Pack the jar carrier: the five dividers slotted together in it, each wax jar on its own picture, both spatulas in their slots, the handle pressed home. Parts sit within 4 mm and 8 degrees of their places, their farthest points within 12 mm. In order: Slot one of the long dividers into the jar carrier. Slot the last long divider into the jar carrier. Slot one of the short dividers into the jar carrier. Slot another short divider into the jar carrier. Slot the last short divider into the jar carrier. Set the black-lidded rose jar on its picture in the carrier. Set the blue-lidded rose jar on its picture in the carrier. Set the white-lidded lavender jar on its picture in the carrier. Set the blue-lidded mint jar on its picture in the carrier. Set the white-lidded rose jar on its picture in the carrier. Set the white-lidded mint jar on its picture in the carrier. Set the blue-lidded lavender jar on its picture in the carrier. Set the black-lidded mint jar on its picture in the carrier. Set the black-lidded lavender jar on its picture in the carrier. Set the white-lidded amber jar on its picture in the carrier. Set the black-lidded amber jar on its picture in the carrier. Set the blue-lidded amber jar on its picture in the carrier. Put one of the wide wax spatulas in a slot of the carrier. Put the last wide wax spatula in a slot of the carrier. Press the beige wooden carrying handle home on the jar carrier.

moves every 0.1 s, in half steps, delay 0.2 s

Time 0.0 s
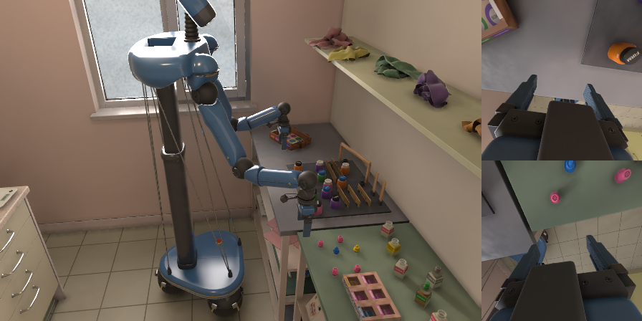C531 R557747531500600500505500400094e495702580 L556747717500600500505500400094e480712718

hold
R493500505
R482500509 L500500500500500497500
R462500521 L500498500499500494500
R442498533 L500498500500500497500
R427498542498500499500
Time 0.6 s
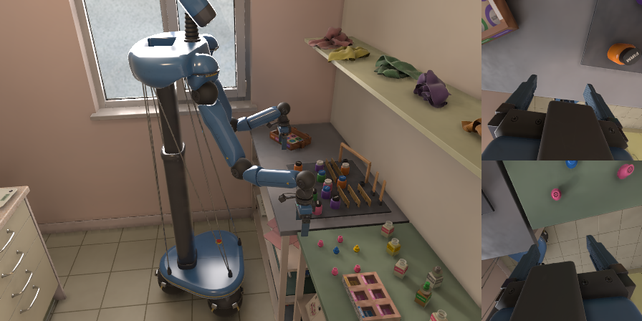C531 R554747532500600500505500400094e494703581 L556747717501600500505500400094e479712718

R419500545497500497500 L499500502
R419500545498500496500
R427500542497500495500
R439500533495500496500
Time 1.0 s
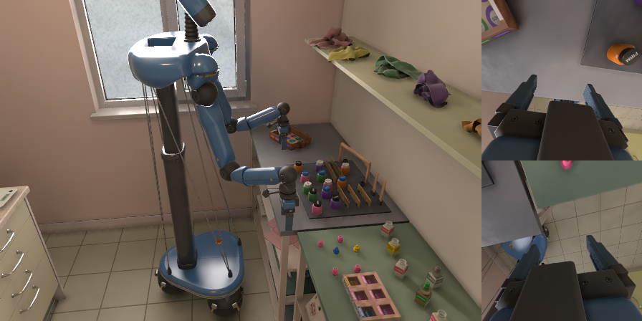C531 R538747542502600498505498400094e481711590 L556747717502600500505500400094e479712718

R452500528497500497500
R465500521
R477502512500500500500
R488502506
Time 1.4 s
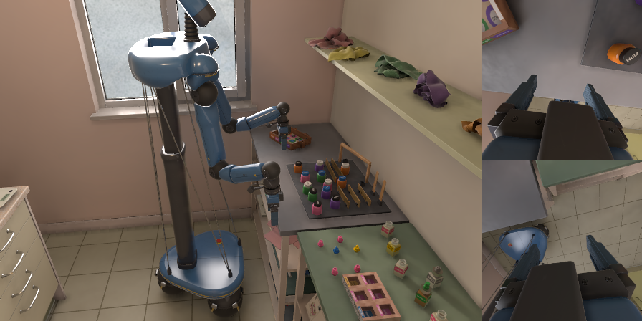C531 R526747549505600496505495400094e467716600 L556747717502600500505500400094e479712718

R496500502500500500500
hold
hold
B500500499
B501500494
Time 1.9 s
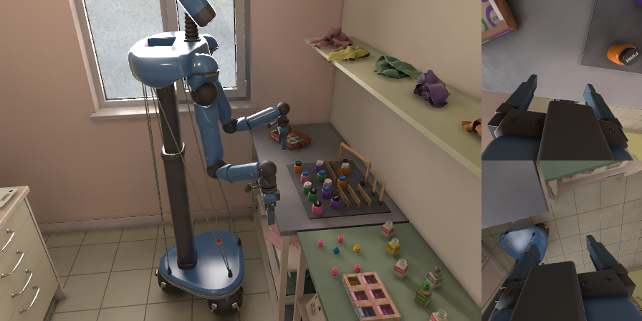C531 R523747550505600495505495400094e465716603 L556747717502600500505500400094e479712718

B502500484
R500500500 B503500472
B503500462
B504499453
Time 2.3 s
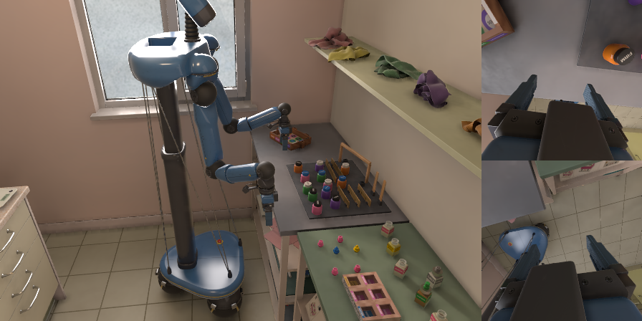C531 R520747547505600495502495400094e464716602 L558747713502600500502500400094e480712717

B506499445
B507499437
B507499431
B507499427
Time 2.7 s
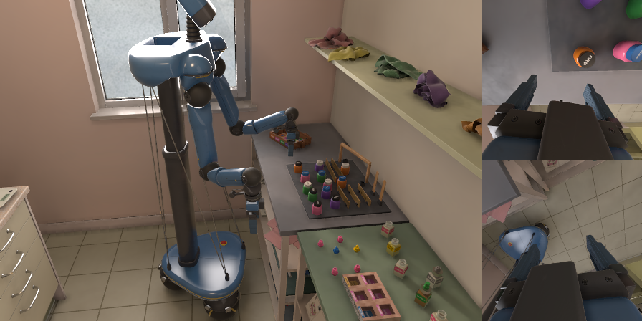C531 R503747535504600495486495401094e457716598 L566747693502600499487500401094e489712710

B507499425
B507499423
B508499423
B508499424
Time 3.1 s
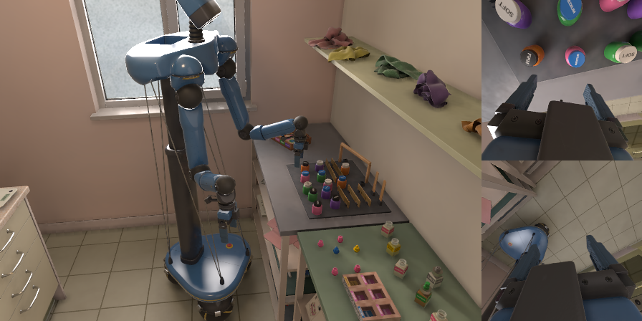C531 R476747522503600494464495407094e445716594 L573747662502600499465500406094e501712696

B507499428
B506499432
B506499439
B505499447
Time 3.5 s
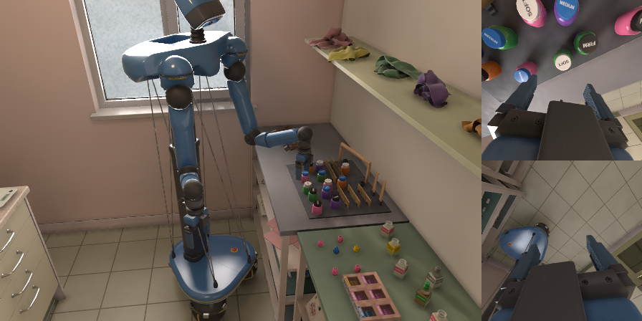C531 R446747516501600493444495417094e432716593 L572747629501600499444500417094e510712679

B504500455
B504500464
B503500475
B502500486
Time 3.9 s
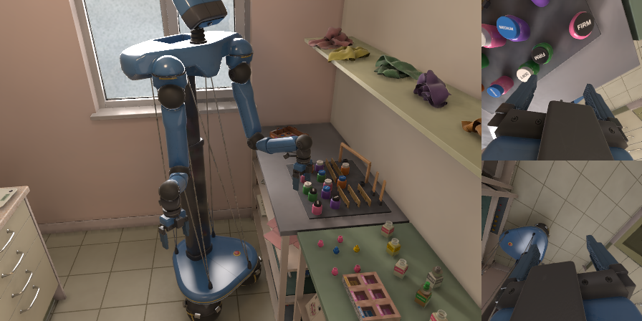C531 R425747515501600493432495427094e423716594 L567747608501600499432500427094e514712665

hold
hold
hold
hold
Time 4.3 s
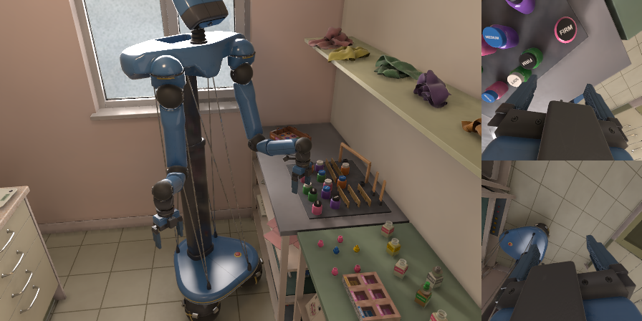C531 R420747516500600493429495430094e420716595 L566747603501600499429500429094e515712661

hold
hold
L508500512500500500460
L519500531498502499460
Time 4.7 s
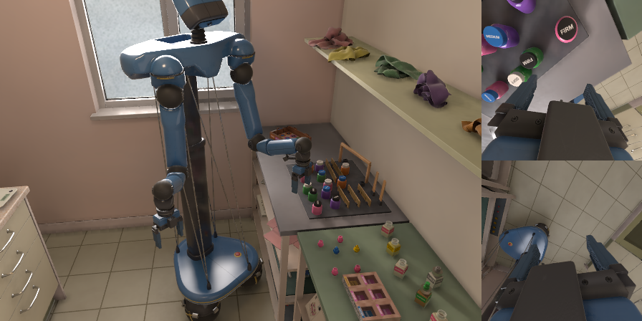C531 R420747516500600493429495429094e420716595 L566747603501600498429500429094e515712661

L535500555498508499460
L549498576500514497500
L556500590500520497500
L559500592501524498500
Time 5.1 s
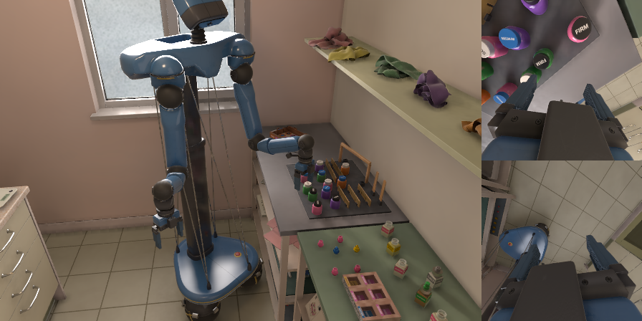C531 R420747516500600493429495429094e420716595 L572747612502600497426500432094e515713664

L561500593503526497500
L561500593504526498460
L559500595503526500460
L558498594503526500460
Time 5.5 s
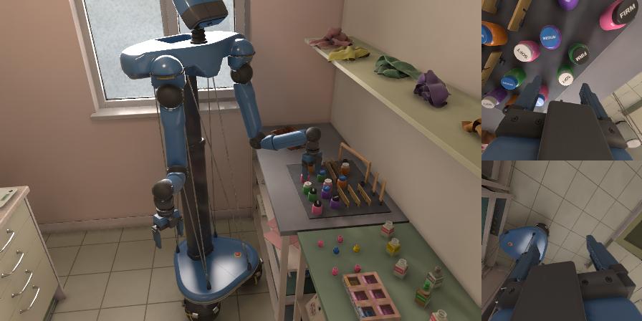C531 R420747516500600493429495429094e420716595 L585747632503600497415501447070e517714670

L559498595504526501472
L559500595504526501500
L559500592503526503500
L559500592502526501500
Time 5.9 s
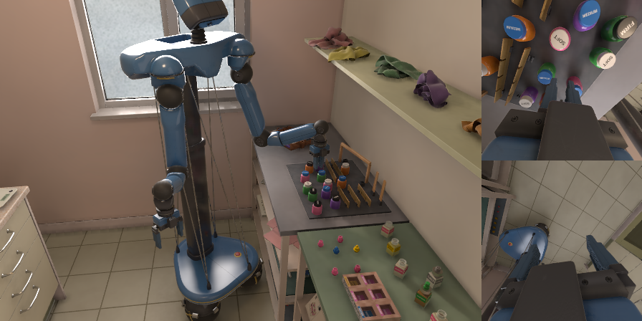C531 R420747516500600493429495429094e420716595 L598747653501600498406501465021e523713674

L559500592503526500500
L558504591503526500500
L551512577501522498500
L542522565501518498500
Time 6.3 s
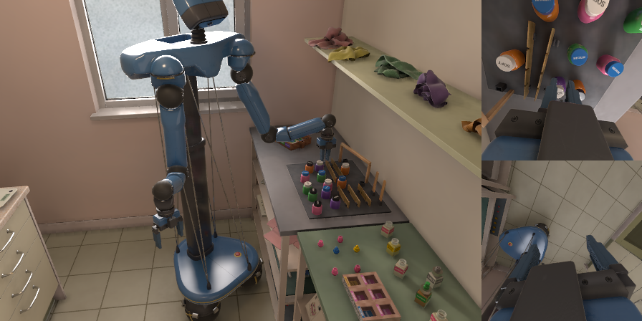C531 R420747516500600493429495429094e420716595 L611747673500600499401500484021e532709679

L531532548501512498500
L522536533500506500500
L512532517
L505524507501502498500
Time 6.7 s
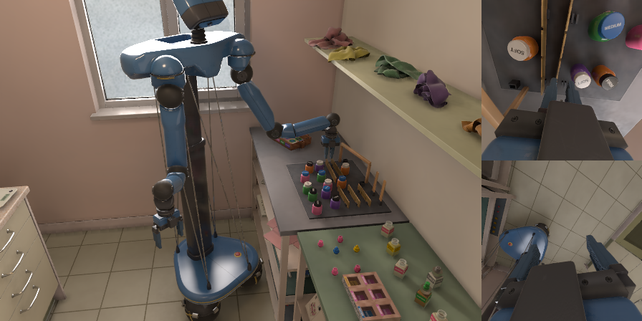C531 R420747516500600493429495429094e420716595 L619753687500600499400500496021e540706684

L500514500
hold
hold
hold
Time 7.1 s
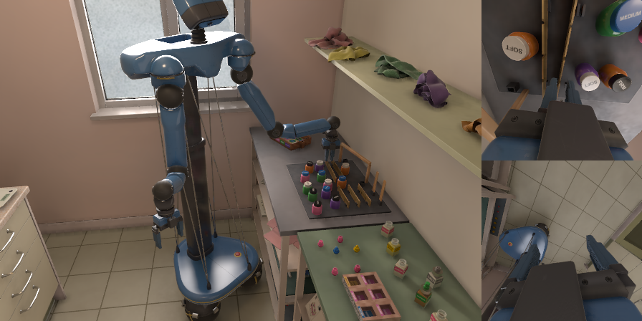C531 R420747516500600493429495429094e420716595 L620758688500600500400500497021e541705685

hold
L503508490
L507518482
L504530485
L501538493
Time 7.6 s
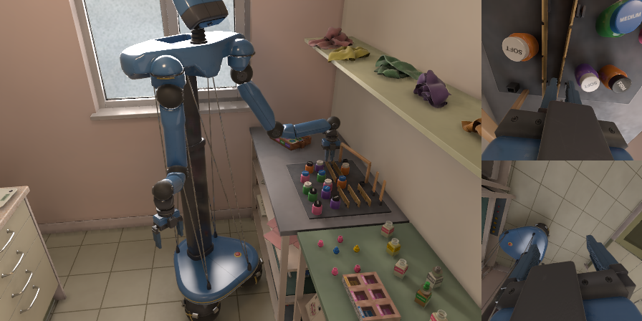C531 R420747516500600493429495429094e420716595 L620758687500600500400500497021e541705684

L500534497
L500522500
hold
L500502500
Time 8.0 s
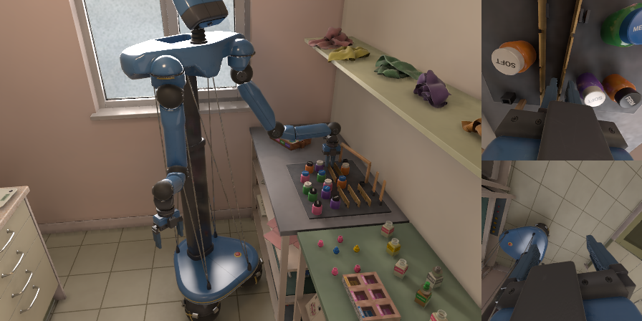C531 R420747516500600493429495429094e420716595 L621766685500600500400500497021e541705683

L500500500500500500480
hold
hold
hold
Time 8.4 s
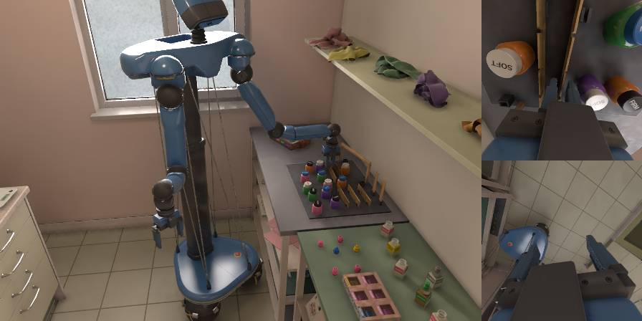C531 R420747516500600493429495429094e420716595 L621767685500600500400500497021e541705683

hold
hold
hold
hold
L500486500
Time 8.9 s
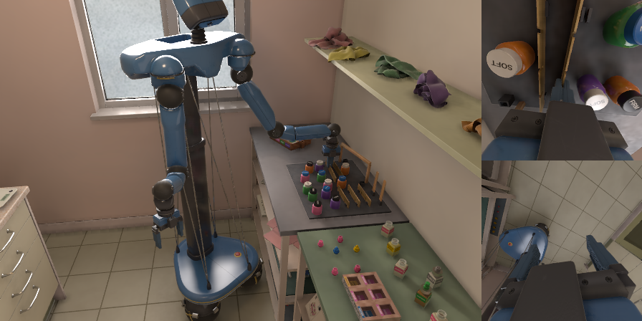C531 R420747516500600493429495429094e420716595 L621767685500600500400500497003e541705683

L499468502
L495448509
L489434520500498500500
L476434542500492500500
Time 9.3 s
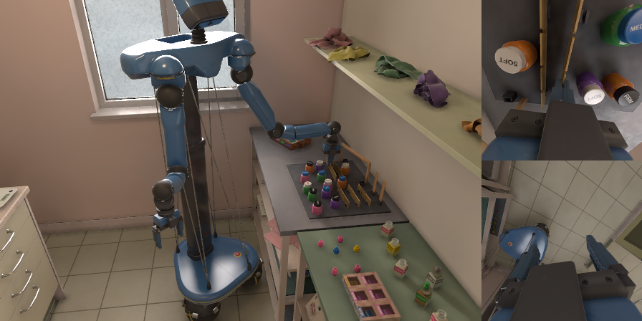C531 R420747516500600493429495429094e420716595 L621762685500600500400500497003e541705683

L465446565499488502500
L460464581499486502500
L454478589500486500500
L451490592500486500500
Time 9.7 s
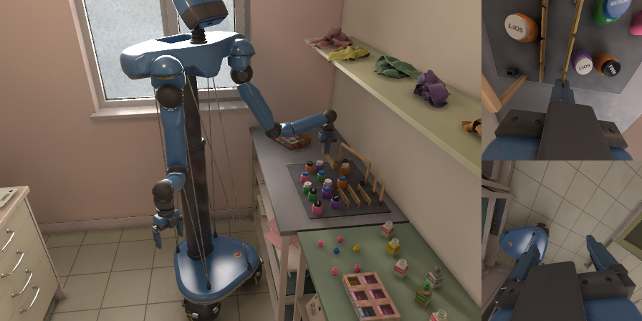C531 R420747516500600493429495429094e420716595 L615749696500600499400500491003e538707687

L451496595500486500500
L453498593500486500500
L451500592499486502500
L453500593500486500500
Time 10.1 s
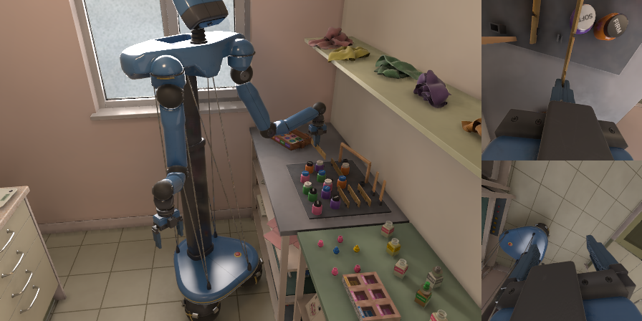C531 R420747516500600493429495429094e420716595 L605747717501600499402501480003e531709693

L453500593498486499500
L453500593498484499500
L453500593500484500500
L451500592500486500500
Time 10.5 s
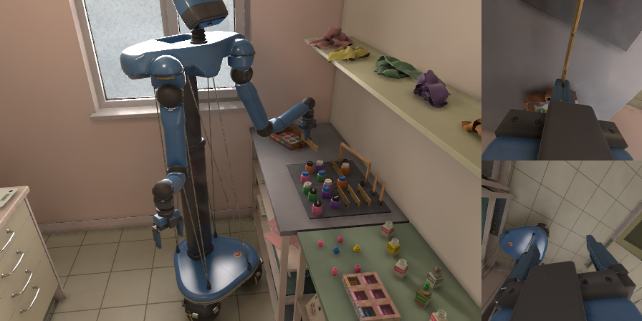C531 R420747516500600493429495429094e420716595 L594747737502600497405501470003e527710699

L451500592499486502500
L454498591499486502500
L454500591500486500500
L453500593500486500500
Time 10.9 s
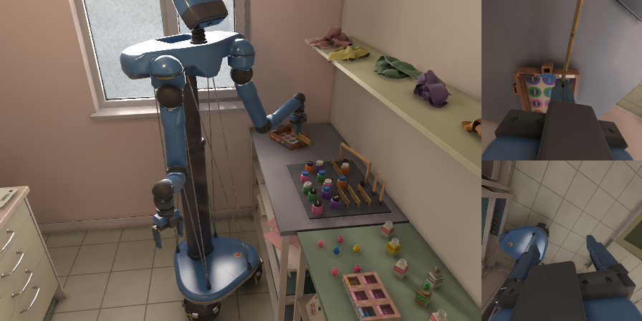C531 R420747516500600493429495429094e420716595 L583747758502600496409500459003e525709707

L454502589500486500500
L460506578500488500500
L465510565500492500500
L472516550500496500500
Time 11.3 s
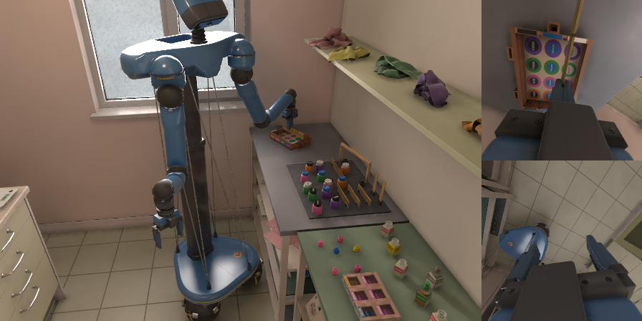C531 R420747516500600493429495429094e420716595 L573748778503600495414500449003e524705717

L481520539
L489520522
L495518509
L497510503
